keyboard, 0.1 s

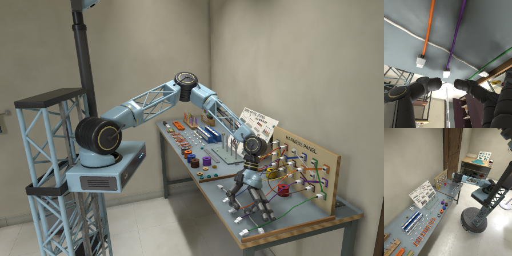R 180 675 1017, -26 90 -34, 71 -6 -70, 24, tips 0 -25 157, 30 125 157, 0 22 160, -30 124 157. Base. Camera 719, -1 29 96, 100 4 0

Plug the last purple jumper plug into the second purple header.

> a2 f9 s2 e1
